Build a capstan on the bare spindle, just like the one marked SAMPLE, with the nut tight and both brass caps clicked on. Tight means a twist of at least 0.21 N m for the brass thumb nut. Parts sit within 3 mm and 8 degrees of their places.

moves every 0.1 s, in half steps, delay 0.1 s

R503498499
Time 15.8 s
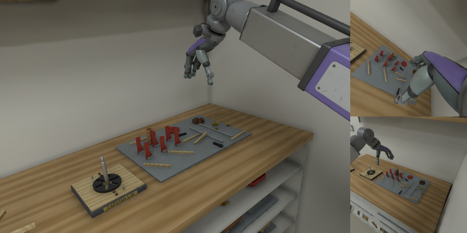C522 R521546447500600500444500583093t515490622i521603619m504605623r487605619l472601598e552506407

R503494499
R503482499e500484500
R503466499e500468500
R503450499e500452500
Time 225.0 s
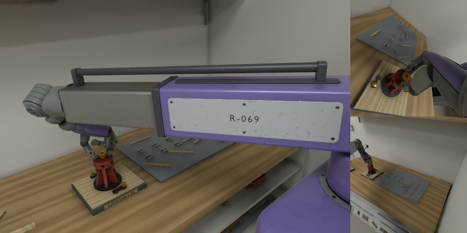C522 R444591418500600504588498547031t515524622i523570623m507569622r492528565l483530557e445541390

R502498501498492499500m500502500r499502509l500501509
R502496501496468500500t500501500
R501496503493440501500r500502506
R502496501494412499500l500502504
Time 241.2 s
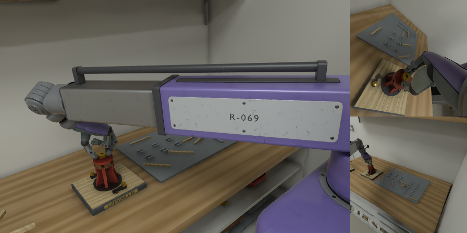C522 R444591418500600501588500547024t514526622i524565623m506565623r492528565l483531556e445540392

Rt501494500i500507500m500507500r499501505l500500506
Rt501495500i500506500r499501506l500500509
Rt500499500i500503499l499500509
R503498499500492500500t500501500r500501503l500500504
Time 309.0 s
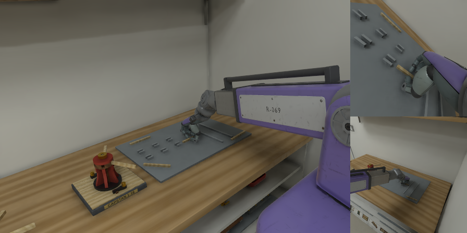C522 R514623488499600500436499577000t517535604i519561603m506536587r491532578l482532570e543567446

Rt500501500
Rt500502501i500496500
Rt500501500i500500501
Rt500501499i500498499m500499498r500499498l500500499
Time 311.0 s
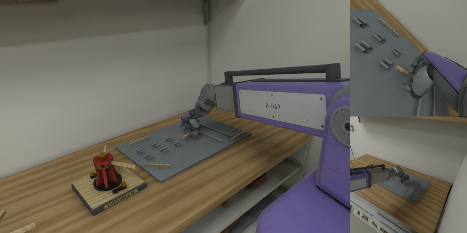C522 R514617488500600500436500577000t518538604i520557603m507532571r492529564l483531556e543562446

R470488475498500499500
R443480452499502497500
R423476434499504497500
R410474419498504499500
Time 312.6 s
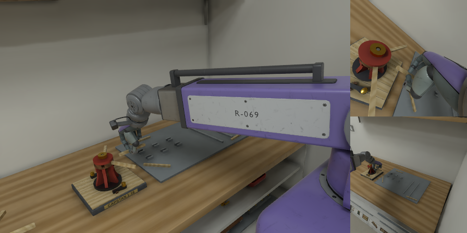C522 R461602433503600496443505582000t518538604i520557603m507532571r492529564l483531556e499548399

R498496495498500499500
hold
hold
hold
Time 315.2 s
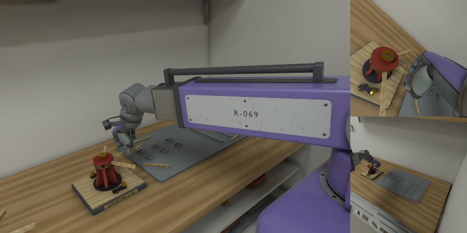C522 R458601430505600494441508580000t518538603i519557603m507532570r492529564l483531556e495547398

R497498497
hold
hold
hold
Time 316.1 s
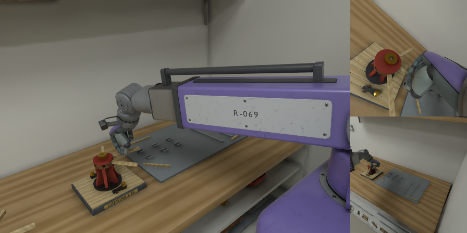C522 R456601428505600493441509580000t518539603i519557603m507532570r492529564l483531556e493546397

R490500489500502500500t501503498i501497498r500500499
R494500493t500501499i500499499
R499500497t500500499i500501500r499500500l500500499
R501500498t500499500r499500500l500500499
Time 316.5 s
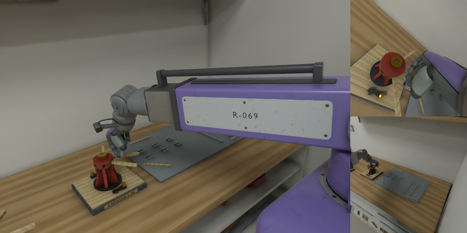C522 R454601426505600493442509581000t518539603i519556603m507532570r492529564l483531556e491547395

Ri500502500r500500499l500500501
Rt500498500i499502500r501500500l500500501
Rt500496501i499504501m500500505r500500503l500500502
Rt500495501i499505502m500501508r500501507l500500507
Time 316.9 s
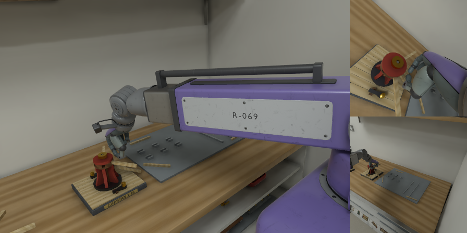C522 R454602426505600493442509581000t517537603i519558603m507532570r492529564l482531556e491547395

Ri499504501m500500509r500501505l500500510
Rm499503509
Rt500499500r499501503l500501506
Rm499503505r499501503l500501506
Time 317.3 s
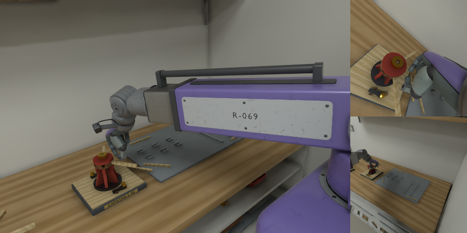C522 R454602426505600493442509581001t518533604i518563605m507533580r492530571l482531565e491547395

Rr499501503l501501504
Rm500501503r500501503l501501502
Rr500501503l501501502
Rm500501502r500500502
hold
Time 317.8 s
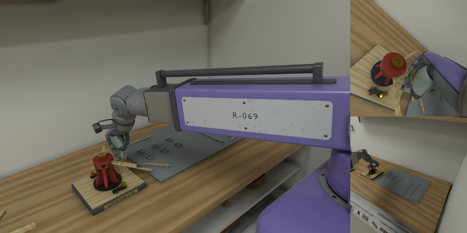C522 R454602426505600493442509581003t518532604i518564605m506536586r492532577l482532570e491547395

hold
R501496503500490500500t500499500i500501500
R501494507500476500500
R501492512501454503500
R502492514501438503500
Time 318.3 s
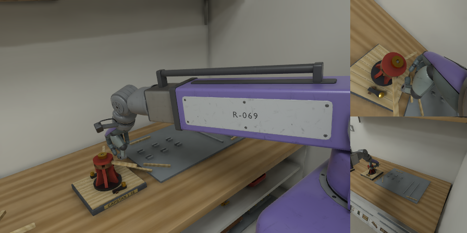C522 R453601426506600493439509579004t518532604i518564605m506537587r492531578l482532570e492546397

R506492516503428503500
R509492515500424504500
R514492513500424504500
R517494510500422504500
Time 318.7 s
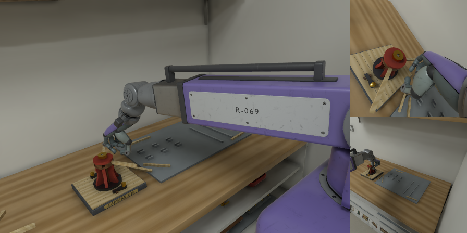C522 R454600429507600497409507541005t518531604i518565605m506537587r492531578l482532570e497546407

R524496511500420504500
R530500512498422504500
R536506512498422504500
R541514512498422504500
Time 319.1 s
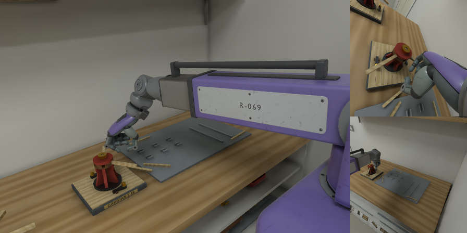C522 R458600432505600501401505489005t518531604i518565605m506537587r492531578l482532570e500546420

R546524515497422503500
R550532516497424503500
R555540519497424501500
R561544521497422501500
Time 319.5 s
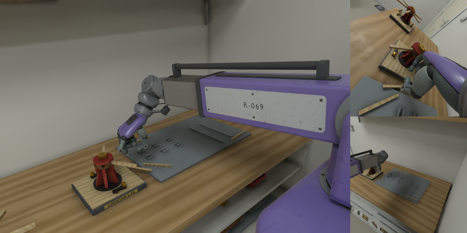C522 R466604434501600502420502440005t518531604i518565605m506537587r492531578l482532570e501551433

R563546525496422500500
R563546527496426498500
R551536523496444498500
R537526515498462499500
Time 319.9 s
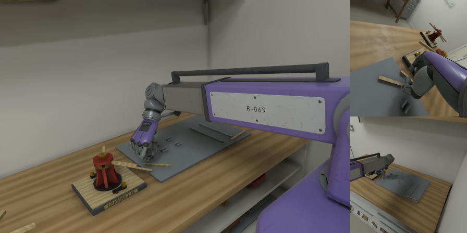C522 R478613439499600501461500408005t518531604i518565605m506537587r492531578l482532570e500559445

R521512507499480497500
hold
hold
hold
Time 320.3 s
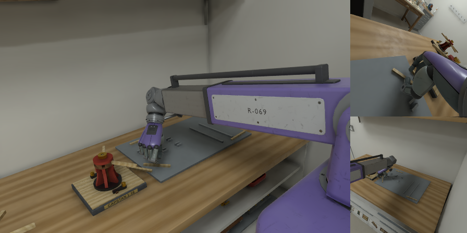C522 R482617441500600500477500403005t518531604i518565605m506537587r492531578l482532570e500562449

R503498499500500500500
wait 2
R502512501
R502526501
R502532501500498500500
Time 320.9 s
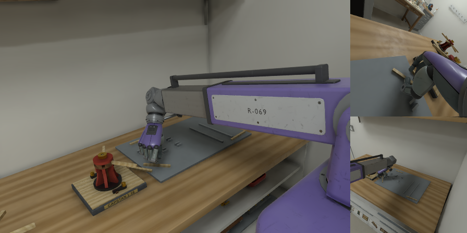C522 R482618441500600500477500403005t518531604i518565605m506537587r492531578l482532570e500563449

R503530499
R503516499
R503506499
Rt500503500i500498501
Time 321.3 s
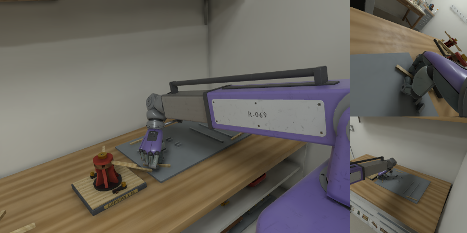C522 R482623441500600499478499402004t518531604i518564604m506537587r492531578l482532570e499568449

Rt500505501i500497501
Ri500497501
Rt500503500i500496500
Rt500502500i500496500
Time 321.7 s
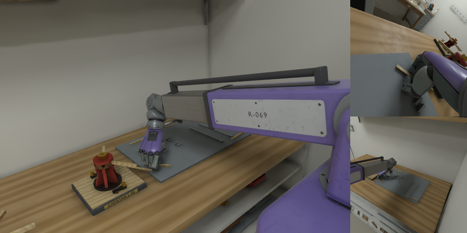C522 R482623441500600499478499402000t517535604i519561604m506537587r492531578l482532570e499568449

Ri500496500
Rt500502501i500496500
Rt500500501i500500501
Rt500501499i500499499m500499499r500500498l501500499
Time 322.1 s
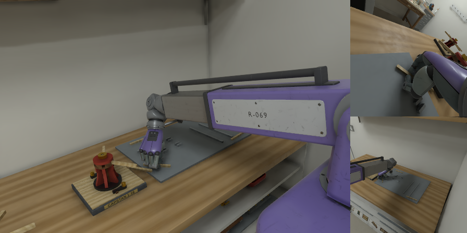C522 R482623441500600500478500402000t517537603i519557603m506537587r492531578l482532570e499568449

Rt501503498i501497498m500498496r500499496l501499496
Rr500499496l502499496
Rt501503499i501496499m500498496r500499496l502499496
Rm500498496r500499496l502500496
Rt500503499m500498496r500499496l501499496
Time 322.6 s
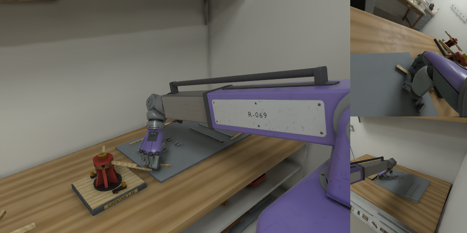C522 R482623441500600500478500402000t518538602i520557602m506535583r492530575l483531567e499568449

Rm501499496r500499496l501499496
R502500501m501499496r500499496l501500496
R502490501m500499496r500499496
R503478499m500499496r500499496l500500498
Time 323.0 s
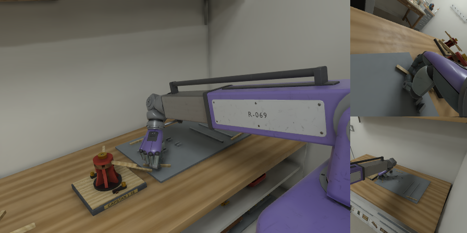C522 R482623441500600500478500402000t518538603i520557603m507533578r492529570l484530561e499568449

R503468499i500496498m500499496r500500496l500500498
R503466499
R501478498m500500497r500500497l500501499
R501490498
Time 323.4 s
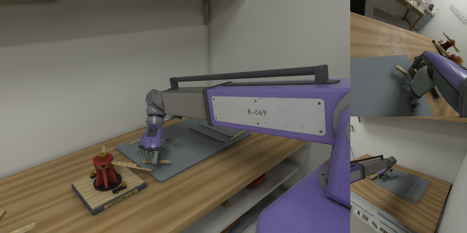C522 R482618441500600500478500402000t517538603i519557603m507531573r492529566l483530557e499563449

Rm500501498r500500497
R502498501
hold
R494492504502502501500
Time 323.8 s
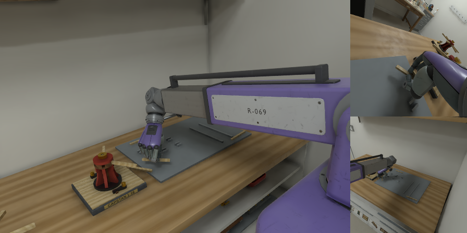C522 R482617441500600500478500402000t517538603i519557603m507532570r492528564l483531556e499563449

R477482507
R448462512503504499500
R419442518503506499500
R397428519503508499500
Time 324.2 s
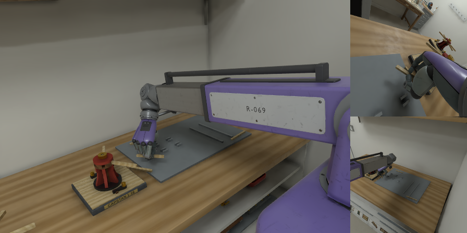C522 R475612443501600501476501403000t517538603i519557603m507532570r492529564l483531556e495559450

R385422511502510501500
R380430493502510501500
R379444475502512501500
R381462452502512501500
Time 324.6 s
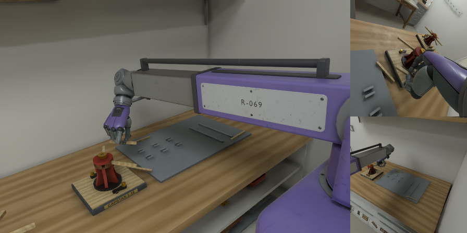C522 R452598444502600502470503405000t517538603i519557603m507532570r492528564l483531556e476547452

R384472431504512502500
R399492423504510502500
R421516428502508501500
R446534444
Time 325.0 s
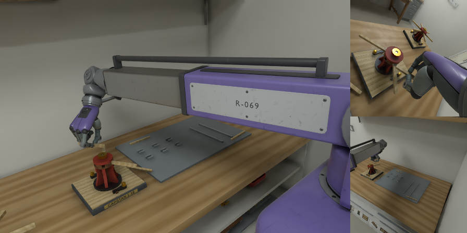C522 R430595432502600504463505407000t517538603i519557603m507532570r492528564l483531556e457542442

R471536467499504502500
R491526485
R501512494
hold
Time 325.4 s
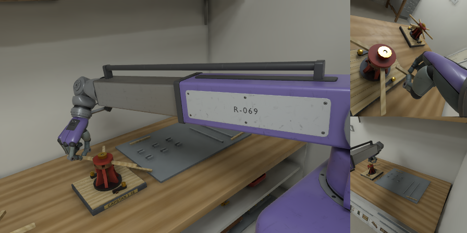C522 R424601426502600504461505408000t517538603i519557603m507532570r492528564l483531556e451547435

hold
hold
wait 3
R505498498502496501500
R507496494500492500500
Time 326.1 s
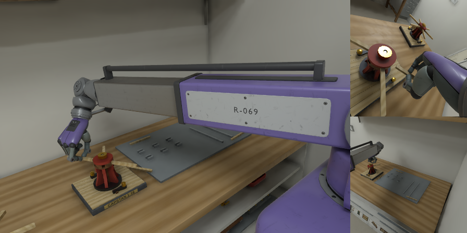C522 R424601425502600504461504408000t517538603i519557603m507532570r492528564l483531556e451548435

R506496492500490500500
R506496492500490500500
R508496493
R509496495
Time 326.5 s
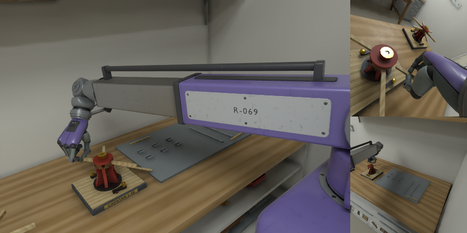C522 R425601424502600505467505406000t517538603i519557603m507532570r492528564l483531556e450548434

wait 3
R503498499
R505498498
R508498497
R508498497
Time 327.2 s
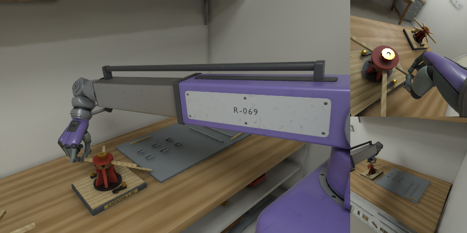C522 R426601424502600504467505406000t517538603i519557603m507532570r492528564l483531556e451548434

R507498499
hold
hold
hold
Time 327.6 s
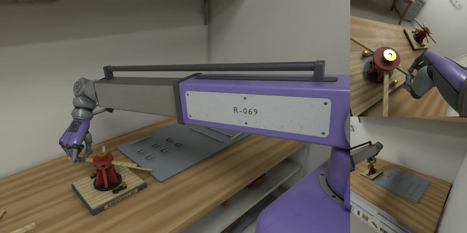C522 R427601423502600505467505406000t517538603i519557603m507532570r492529564l483531556e451548433

R508496497
R515496496
hold
R507498499
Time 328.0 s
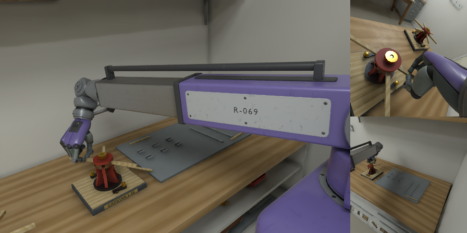C522 R428601423502600505467505406000t517538603i519557603m507532570r492528564l483531556e452548433

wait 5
R504496500
hold
hold
hold
R507498499500502500500
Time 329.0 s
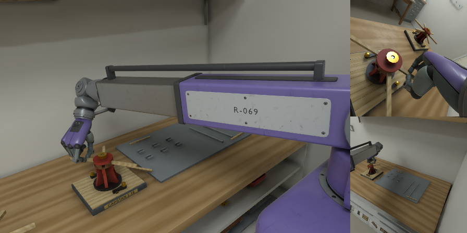C522 R428601423502600504467505406000t517538603i519557603m507532570r492528564l483531556e453548433

R512498499500504500500
R515498500500506500500
R515498500500508500500
R516500499500508500500
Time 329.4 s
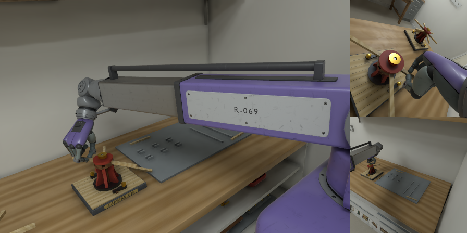C522 R430601423502600504464505407000t517538603i519557603m507532570r492528564l483531556e455548432

R514500498500506500500t501502499
R510500498t500501500i500499500r500500499
Rt500499500i500501500r500499500
Rr499500500
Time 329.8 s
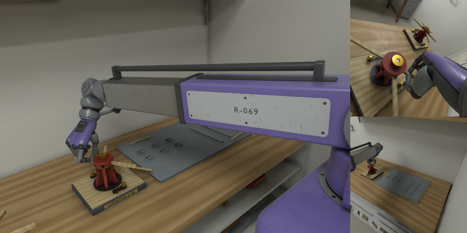C522 R432602423502600504461505408000t517538604i519557604m507532570r492528564l483531556e458548432

Rt500499500i500501500r500501500
Rt501499500i500501500r500501500
Rt500496500i499503500
Rt500494500i499505501m500500504r500500503l500500504
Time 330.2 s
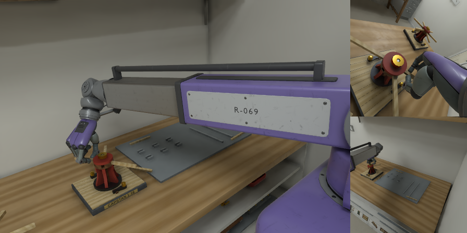C522 R432602422502600504461505408000t517536604i519559604m507532570r492529565l483531557e458548432

Rt500496500m500500507
Rm499502511r499501509l500500509
Rm499502507l500500505
Rm500501504r499501506l500500506
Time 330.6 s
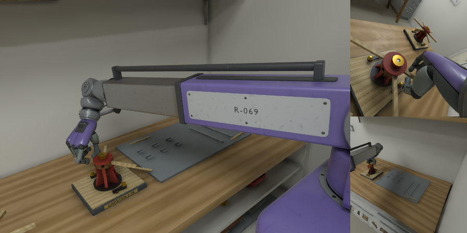C522 R432602422502600504461505408002t517532603i518564605m507533579r492529572l483531563e458548432

Rm500501503r500501503l500500504
Rm500501503r500501503l500500504
Rm500501503r500501502l500501502
Rm500501503l500501502
Rm500501503
Rm500501502l500501502
R504490500
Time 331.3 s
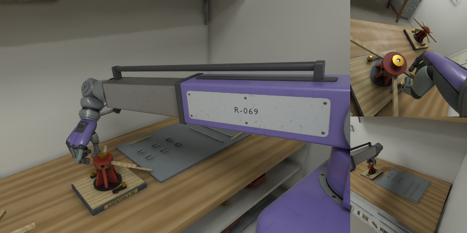C522 R432602422502600504461505408003t518532603i518564605m507535586r491531578l482531569e458548432

R504478500m500501501
R503468499
R503462499
R503468499
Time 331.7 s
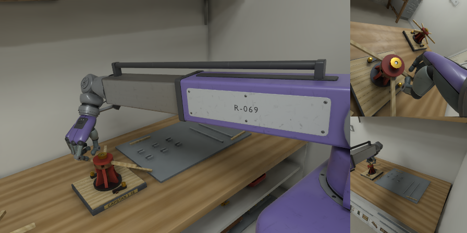C522 R432598423502600504461505408003t518532603i518564605m507536587r491531578l482532570e458545432

hold
R502494501
hold
hold
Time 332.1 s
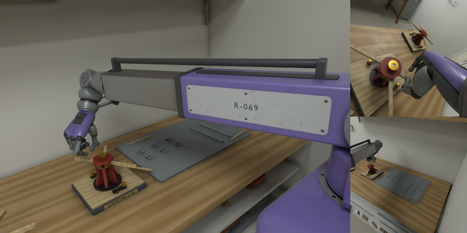C522 R432595422502600504461505408003t518532603i518564605m507536587r491531578l482532570e458542432

hold
Rt500497504i499504505m499502503r500500501
Rt501487513i498517514m498512519r499504515l500501505
Rt500472518i499529515m497539534r496523535l497509522
Rt498466513i501532507m496559530r496557540l491539534
Rt499474505i504519501m500549516r496559526l492561523
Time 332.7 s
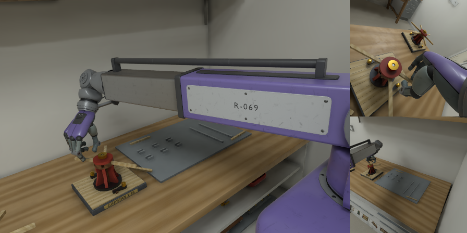C522 R432595423502600504461505408033t518518617i516581619m504550608r490537596l480533579e458542432

Rt500484500i505509499m501531503r499548506l494553507
Rt500493499i503505499m501514499r501524497l496532494
Rt498497500r501512497l499513495
Rt498503500i500501500m500500499r501503498l499500500
